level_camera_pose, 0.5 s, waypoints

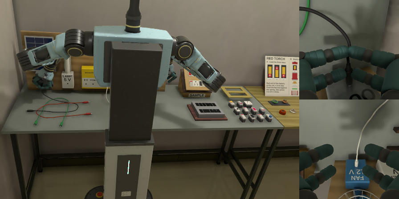R 158 697 1471, -2 99 17, -99 1 -16, 39, tips 19 -28 112, 19 28 112, -19 28 112, -19 -28 112. L -579 811 1450, -40 91 -11, -90 -41 -13, 0, tips 19 5 108, 19 -7 109, -19 -11 107, -19 10 107. Base. Camera 874, 5 49 87, 99 -10 0
R540674618498599517401501484039t500500500i500500500m500500500r500500500 L355703612460591489410459487000t500500500i500500500m500500500r500500500 B500500500

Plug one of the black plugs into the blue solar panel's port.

R539674618497599517401500483039i500501500 L355703614t500489491i500516485m500515488r500486488
